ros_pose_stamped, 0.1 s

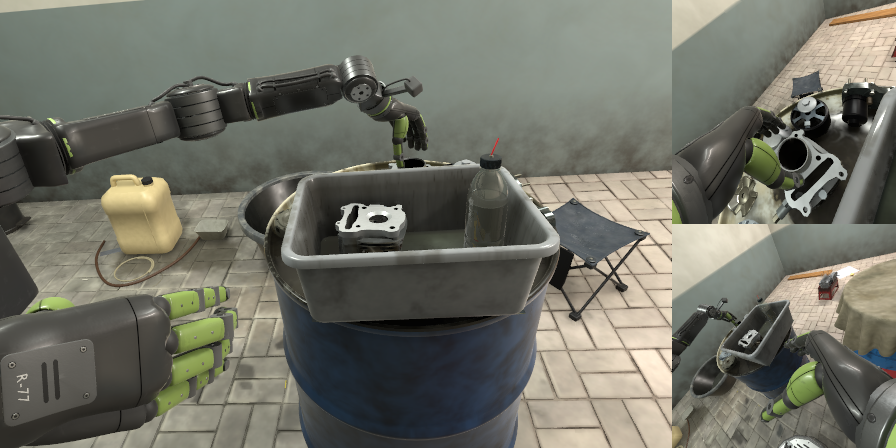R 390 -72 313, -24 80 -55, 97 21 -11, 96, tips 15 -12 123, 21 106 124, 4 106 125, -13 107 122, -28 104 102. L 657 574 122, 18 -7 -98, -55 -83 -4, 78, tips 15 -1 124, 21 -93 126, 4 -93 125, -13 -94 122, -28 -94 107. Camera 571 -315 549, -8 83 -56, 100 5 -8
right_pose: {position: {x: 0.3898, y: -0.0717, z: 0.3128}, orientation: {x: -0.573, y: -0.668, z: -0.257, w: 0.398}}
right_gripper: {position: 0.0960}
right_thumb: {thumb_x: 0.0149, thumb_y: -0.0120, thumb_z: 0.1231}
right_index: {index_x: 0.0211, index_y: 0.1056, index_z: 0.1242}
right_middle: {middle_x: 0.0039, middle_y: 0.1063, middle_z: 0.1253}
right_ring: {ring_x: -0.0126, ring_y: 0.1067, ring_z: 0.1216}
right_little: {little_x: -0.0282, little_y: 0.1043, little_z: 0.1022}
left_pose: {position: {x: 0.6566, y: 0.5740, z: 0.1224}, orientation: {x: 0.953, y: -0.289, z: 0.096, w: 0.008}}
left_gripper: {position: 0.0775}
left_thumb: {thumb_x: 0.0151, thumb_y: -0.0006, thumb_z: 0.1244}
left_index: {index_x: 0.0209, index_y: -0.0933, index_z: 0.1258}
left_middle: {middle_x: 0.0039, middle_y: -0.0928, middle_z: 0.1255}
left_ring: {ring_x: -0.0125, ring_y: -0.0936, ring_z: 0.1215}
left_little: {little_x: -0.0279, little_y: -0.0940, little_z: 0.1075}

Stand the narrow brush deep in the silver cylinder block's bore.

right_pose: {position: {x: 0.3895, y: -0.0715, z: 0.3128}, orientation: {x: -0.573, y: -0.668, z: -0.258, w: 0.398}}
left_pose: {position: {x: 0.6566, y: 0.5742, z: 0.1177}, orientation: {x: 0.953, y: -0.289, z: 0.096, w: 0.008}}
left_gripper: {position: 0.0782}
left_thumb: {thumb_x: 0.0152, thumb_y: -0.0001, thumb_z: 0.1244}
left_index: {index_x: 0.0208, index_y: -0.0936, index_z: 0.1257}
left_middle: {middle_x: 0.0039, middle_y: -0.0931, middle_z: 0.1255}
left_ring: {ring_x: -0.0125, ring_y: -0.0939, ring_z: 0.1215}
